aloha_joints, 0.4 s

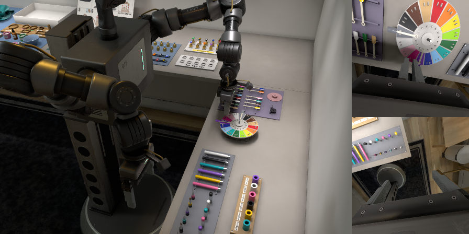R joints -8 136 5 124 -56 33 140, 369 -463 284, 0 0 -100, 0 -100 0, 110. L joints 108 24 -122 117 -62 4 2, 461 187 81, 0 0 -100, 4 -100 0, 10. Torso joints 675. Base. Camera 692 -995 1023, -29 72 -63, 94 34 -3
[1.888, 0.421, -2.123, 2.044, -1.074, 0.073, 0.027, 0.09, -0.134, 2.381, 0.083, 2.168, -0.976, 0.583, 2.445, 1.00, 0.675, 0.000, 0.000, 0.000]

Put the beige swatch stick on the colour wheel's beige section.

[1.833, 0.706, -2.192, 2.090, -1.086, -0.041, -0.223, 0.09, -0.135, 2.381, 0.082, 2.166, -0.976, 0.584, 2.443, 1.00, 0.675, 0.000, 0.000, 0.000]
